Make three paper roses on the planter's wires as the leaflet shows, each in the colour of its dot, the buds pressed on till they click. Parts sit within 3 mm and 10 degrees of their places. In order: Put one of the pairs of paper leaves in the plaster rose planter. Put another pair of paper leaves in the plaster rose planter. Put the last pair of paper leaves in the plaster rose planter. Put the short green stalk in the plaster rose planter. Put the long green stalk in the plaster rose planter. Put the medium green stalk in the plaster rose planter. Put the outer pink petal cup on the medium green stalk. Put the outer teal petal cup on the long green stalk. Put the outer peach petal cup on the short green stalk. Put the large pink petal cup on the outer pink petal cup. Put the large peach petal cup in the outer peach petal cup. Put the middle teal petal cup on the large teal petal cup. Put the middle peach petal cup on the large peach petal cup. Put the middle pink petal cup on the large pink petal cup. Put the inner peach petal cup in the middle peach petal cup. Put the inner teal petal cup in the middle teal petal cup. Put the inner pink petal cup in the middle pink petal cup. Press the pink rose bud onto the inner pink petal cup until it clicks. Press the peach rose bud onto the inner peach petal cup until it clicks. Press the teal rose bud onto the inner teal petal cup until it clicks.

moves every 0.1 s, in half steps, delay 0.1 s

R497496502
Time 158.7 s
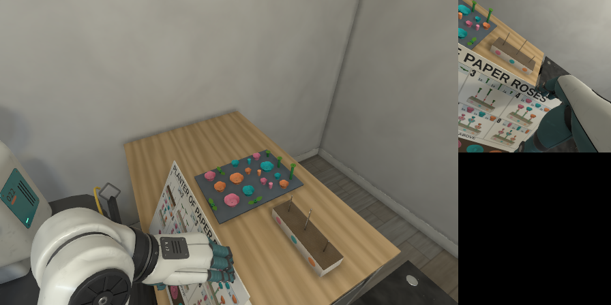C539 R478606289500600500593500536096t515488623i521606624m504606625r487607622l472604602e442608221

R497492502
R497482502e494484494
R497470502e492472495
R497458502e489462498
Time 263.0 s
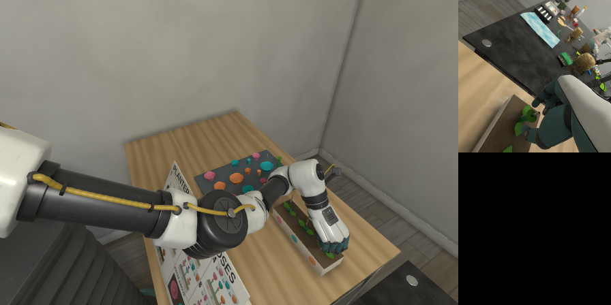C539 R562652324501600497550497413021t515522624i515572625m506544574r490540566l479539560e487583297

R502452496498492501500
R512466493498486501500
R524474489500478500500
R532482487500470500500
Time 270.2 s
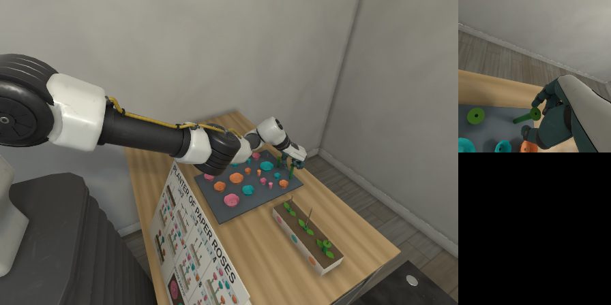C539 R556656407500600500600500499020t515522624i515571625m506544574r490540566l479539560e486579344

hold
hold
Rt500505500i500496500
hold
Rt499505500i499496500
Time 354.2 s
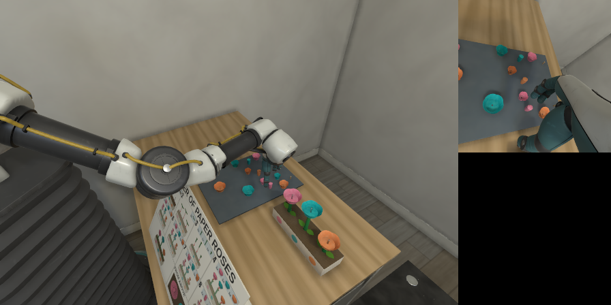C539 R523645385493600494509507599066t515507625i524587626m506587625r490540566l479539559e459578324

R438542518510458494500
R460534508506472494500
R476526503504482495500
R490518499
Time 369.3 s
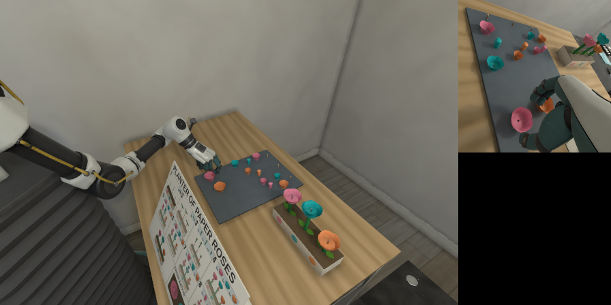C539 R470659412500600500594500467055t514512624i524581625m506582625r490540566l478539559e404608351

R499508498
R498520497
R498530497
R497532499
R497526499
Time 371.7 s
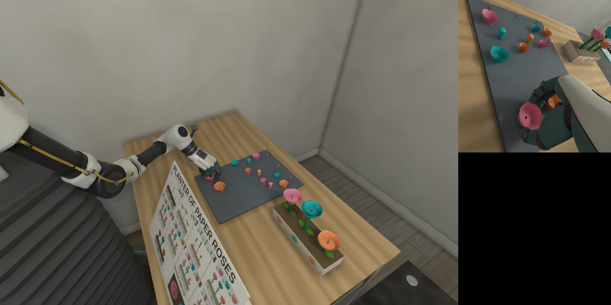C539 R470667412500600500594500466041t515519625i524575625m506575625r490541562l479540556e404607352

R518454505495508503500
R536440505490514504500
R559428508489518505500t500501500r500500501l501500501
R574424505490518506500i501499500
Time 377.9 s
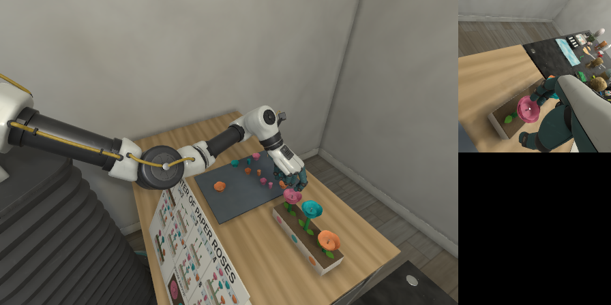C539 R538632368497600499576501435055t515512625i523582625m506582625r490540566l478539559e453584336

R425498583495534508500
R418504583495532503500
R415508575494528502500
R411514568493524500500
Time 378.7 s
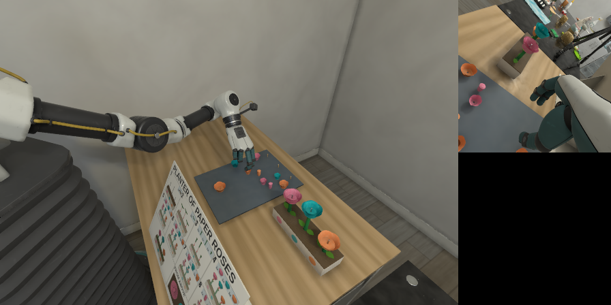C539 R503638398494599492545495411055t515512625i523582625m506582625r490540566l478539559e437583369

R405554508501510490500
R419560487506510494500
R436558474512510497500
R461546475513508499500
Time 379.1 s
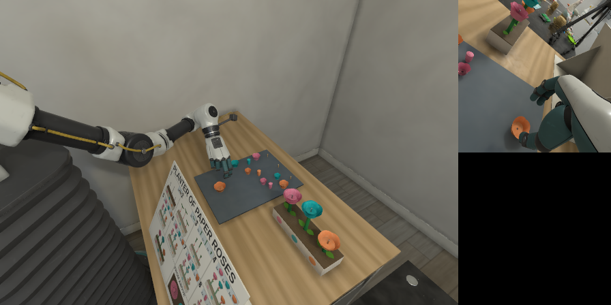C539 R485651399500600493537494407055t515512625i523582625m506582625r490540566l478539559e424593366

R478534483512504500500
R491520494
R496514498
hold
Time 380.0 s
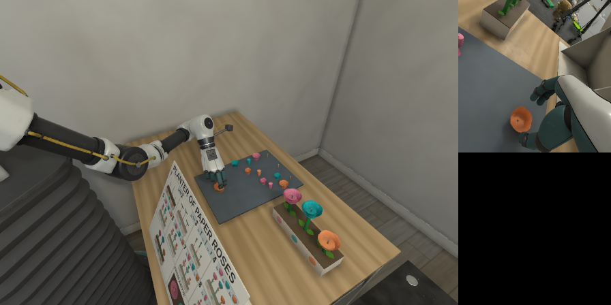C539 R481659396500600500535500406055t515512625i523582625m506582625r490540566l478539559e421599359

R497532499
R497532499
R497524499
R499512498
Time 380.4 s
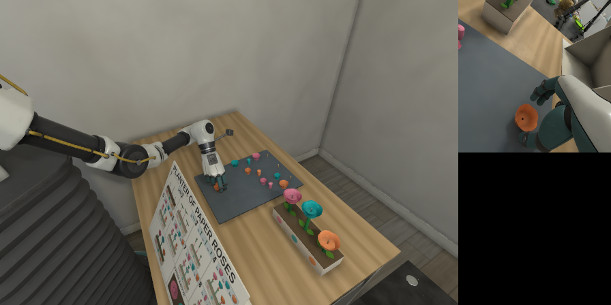C539 R481665396500600500535500406055t515512625i523582625m506582625r490540566l478539559e421598361

R499504498
hold
hold
hold
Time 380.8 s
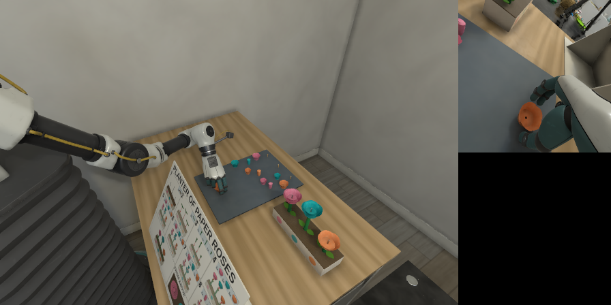C539 R481667396500600500535500406055t515512625i523582625m506582625r490540566l478539559e421598362

Rt500506500i500495500m500495500
hold
Ri500495500m500495500
Rt500503499i500499500m500498499
Rt500504499i500499500m500498499r500500498l501500498
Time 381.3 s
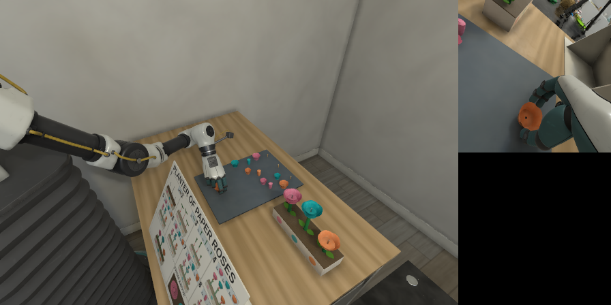C539 R481667396500600500535500406044t515518625i523576625m506577625r490540566l478539559e421598362

Rt500502500i500499500r499500500l501500500
Rt500502500i500498500m500498500r500500499l500500499
Rr500500498l500500499
Rt500503500i500498500m500498500l500501498
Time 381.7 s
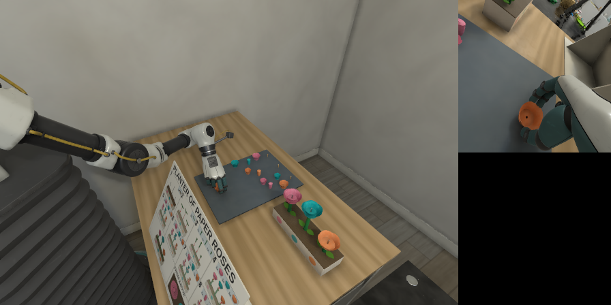C539 R481667396500600500535500406041t515519624i523576625m506575625r490540565l479539558e421598362

Rr500501498
Rt500502500
Rt500501500
Ri500499500r500500501
R497490499l500499501
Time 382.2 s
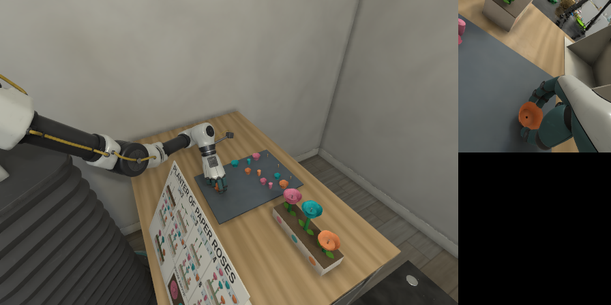C539 R481667396500600500535500406040t515520625i523575625m506575625r490541562l479540557e421598362

R498480501498500501500t500501500r500499501
R506462506495500503500
R519440514490498504500m500500501r500500501
R536424520490496506500l501500501
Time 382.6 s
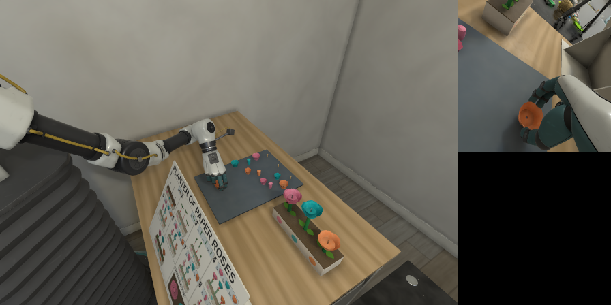C539 R482662397498600497535498406041t515519625i523575625m506574625r490540564l478539558e421597363

R552416522491494508500t500500499
R566416510496492509500
R577420494504490510500m500499499
R582430476508488509500
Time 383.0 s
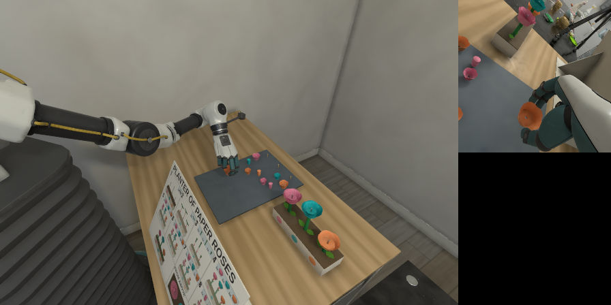C539 R494646400493599493540496408041t515519624i523575625m506575626r490541564l479539558e429587370

R585444463509486506500
R587454450509482504500t501501500
R585464439508480502500t501502500
R582472432509476499500t500503500l500500499
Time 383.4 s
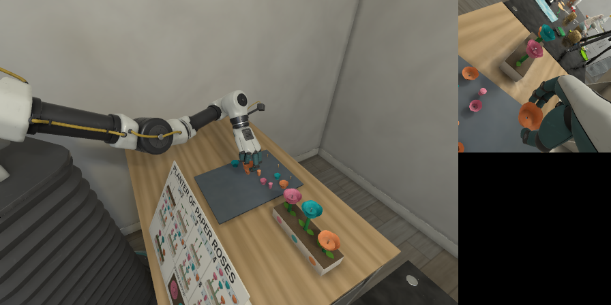C539 R513635392488599498550504414041t515519624i523575625m506574625r490541564l479539558e441582365

R579476426510474496500r500500499
R574476422508474495500t500502500
R572474419506472494500t500501500
R571470417505470492500
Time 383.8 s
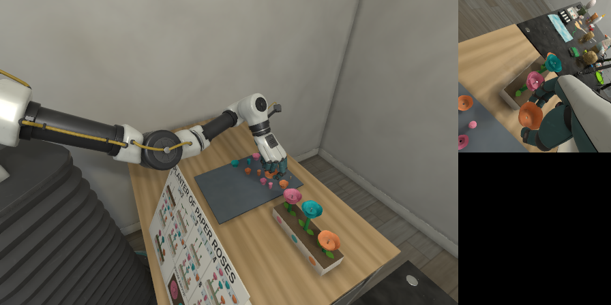C539 R530631377490600502565508425040t515519624i523575625m506574625r490541564l479539558e450582350

R566466418505470492500
R562464418503470493500r500500501
R561466414501470494500t500501500l500500501
R559472410500470496500
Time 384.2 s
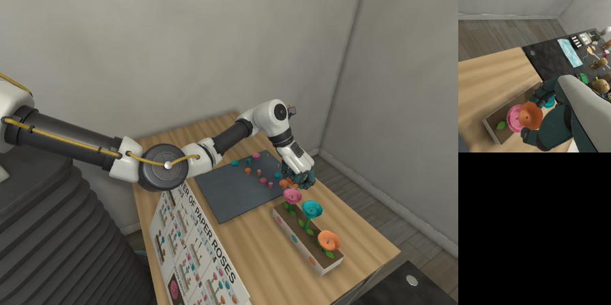C539 R545625360494600503581506441041t515519624i523575625m506574625r490541564l479539558e458580330

R554482406500470496500
R548490404498470497500
R544498401497470495500t500501500
R535510409497470495500
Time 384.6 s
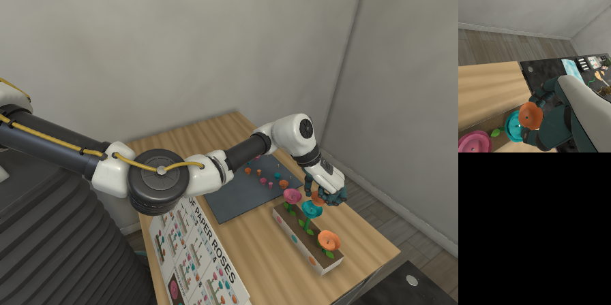C539 R557623340496600500592504461041t515519624i523575625m506574625r490541565l479539558e463570311

R522524422500470496500
R510530444500474496500
R500528467502482496500
R494520487502490496500
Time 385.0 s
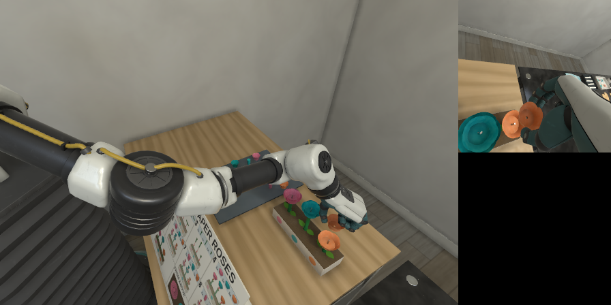C539 R562629325499600499598501480041t515519624i523575625m506574625r490541565l479539558e464562299

R492512495501496497500
R493506500500498500500
hold
hold
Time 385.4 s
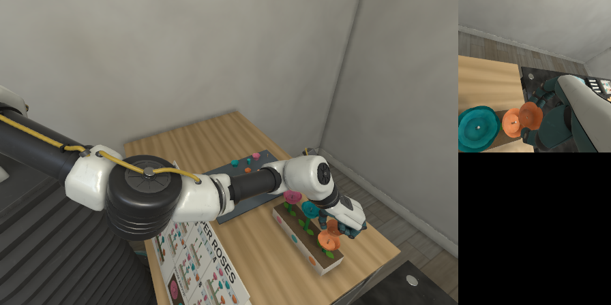C539 R562632324500600500599500483041t515519624i523575625m506574625r490541565l479539558e463563298

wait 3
R494494502
R491492501
hold
hold
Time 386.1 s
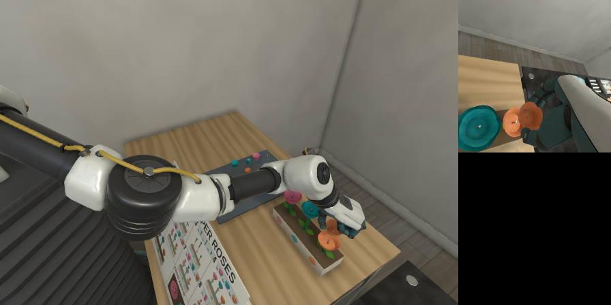C539 R562632324500600500599500483041t515519624i523575625m506574625r490541565l479539558e463562298

hold
R494506502
R492518503
R492534503
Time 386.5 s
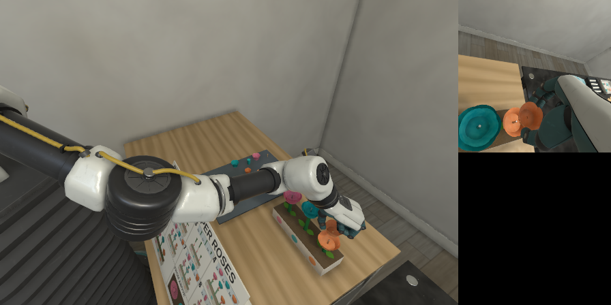C539 R561632324500600500599500483041t515519624i523575625m506574625r490541565l479539558e463563298

R492540503
R494532502
R496516500
R496504498
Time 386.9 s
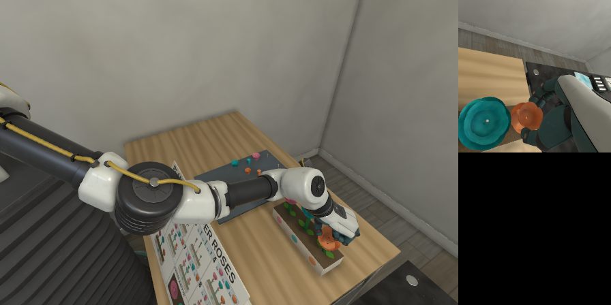C539 R561641325500600500599500483041t515519624i523575625m506574625r490541565l479539558e461571304

R496504498
R496504498
R494506502
R493506500
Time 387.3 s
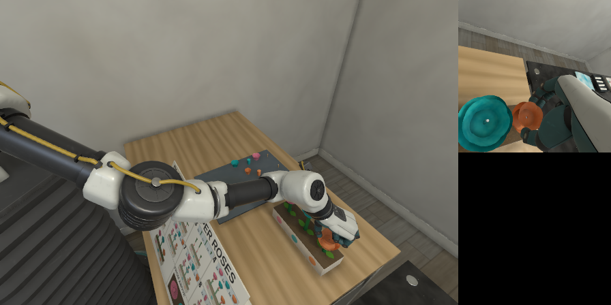C539 R561643324500600500599500483041t515519624i523575625m506574625r490541565l479539558e461573306

R496506500
hold
hold
R493494500m500501500
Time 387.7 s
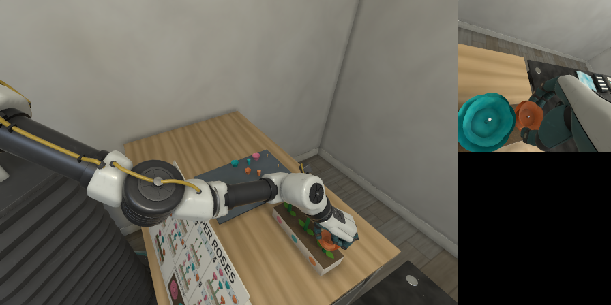C539 R561645325500600500599500483040t515519624i523575625m506574625r490541565l479539558e460574309

hold
Rm501500500
Rt500499500r500500501
Rt500498500i500502500m500502500
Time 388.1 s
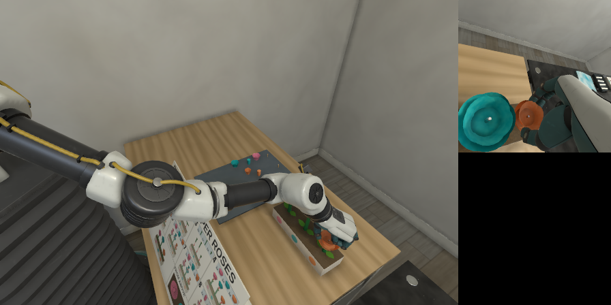C539 R561645324500600500599500483041t515519624i523575625m507575625r490541565l479539558e460574308

Rt500495500i500505500m500505500l500500501
Rt500493500i500506500m500507500r500500501
Ri500505500
hold
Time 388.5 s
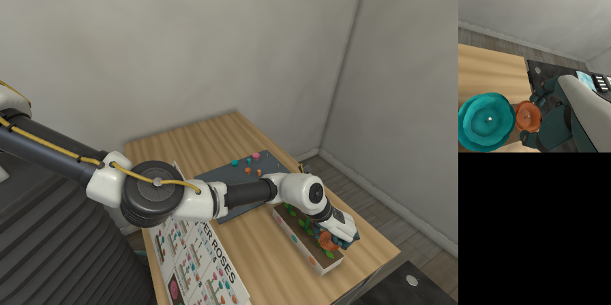C539 R561645324500600500599500483050t515515624i523579625m507579625r490541566l478539559e460574308

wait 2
R496492500
R496482500
R497468502498500501500
R503446508495500503500
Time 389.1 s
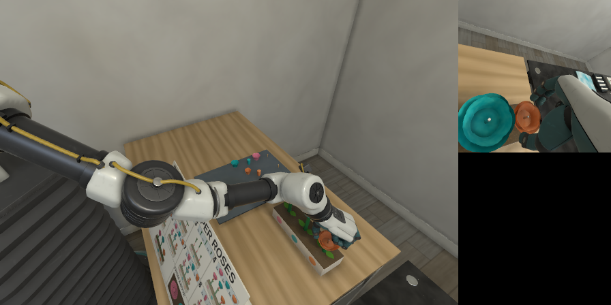C539 R561644325500600500599500483055t515512624i524582625m507582625r490541566l478539559e460573308

R510428520493500504500
R511420543494498502500
R504430566497496502500
R490456589498496501500
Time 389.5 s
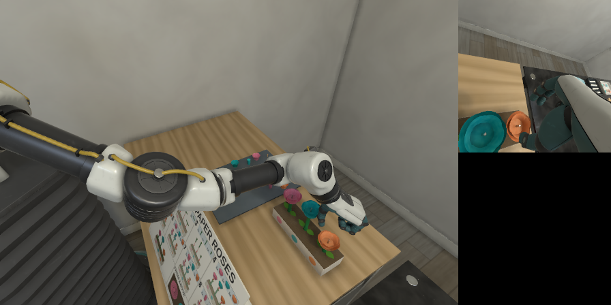C539 R564631329498600496599502484055t515512624i524582625m507582625r490541566l478539559e463569309

R479482605501494502500
R468502610503494501500
R464510608503494501500
R459518604501492502500
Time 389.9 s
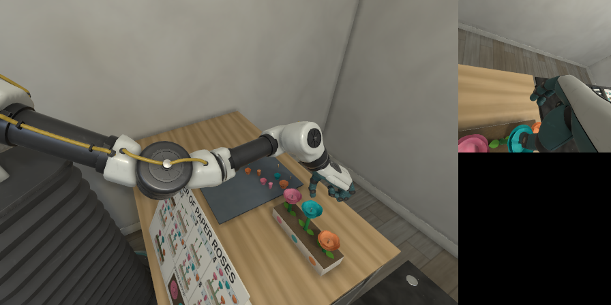C539 R561627349497600496599503488055t515512624i524582625m507582625r490541566l478539559e463572321

R455520602501492502500
R452520599501492502500
R449518596499492503500
R445516596499492503500
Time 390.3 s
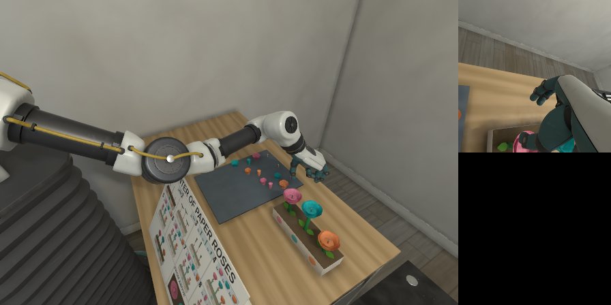C539 R553631371496600497600504493055t515512624i524582625m507582625r490541566l478539559e458578335

R442516596499492503500
R439514595498492504500
R437512592498492504500
R433510589499492506500
